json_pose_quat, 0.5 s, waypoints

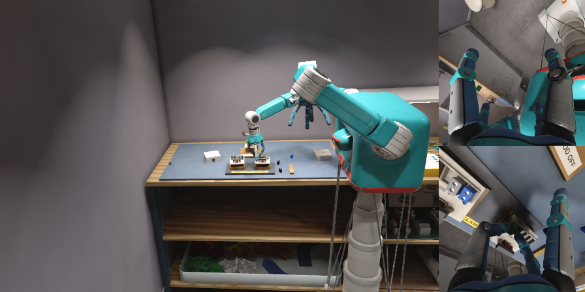R 490 -417 92, -7 0 -100, -100 0 7, 13, tips 0 -12 122, 84 0 118, 0 15 123, -80 0 120. L 272 60 425, 1 50 -87, -1 -87 -50, 126, tips 0 73 123, 73 0 123, 0 -73 123, -73 0 123. Base. Camera 445 1368 864, 13 -92 -37, -99 -11 -7
{"right": {"position": [0.490, -0.417, 0.092], "rotation": [0.027, 0.708, -0.705, -0.026], "gripper": 0.013, "thumb": [0.000, -0.012, 0.122], "index": [0.084, 0.000, 0.118], "middle": [0.000, 0.015, 0.123], "ring": [-0.080, 0.000, 0.120]}, "left": {"position": [0.272, 0.060, 0.425], "rotation": [0.257, -0.967, 0.005, -0.003], "gripper": 0.126, "thumb": [0.000, 0.073, 0.123], "index": [0.073, 0.000, 0.123], "middle": [0.000, -0.073, 0.123], "ring": [-0.073, 0.000, 0.123]}, "base": [0.000, 0.000, 0.000]}

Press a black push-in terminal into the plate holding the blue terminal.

{"right": {"position": [0.449, -0.396, 0.119], "rotation": [0.023, 0.892, -0.451, -0.015], "gripper": 0.026, "thumb": [0.000, -0.020, 0.123], "index": [0.096, 0.000, 0.108], "middle": [0.000, 0.020, 0.123], "ring": [-0.096, 0.000, 0.109]}, "left": {"position": [0.272, 0.060, 0.426]}}
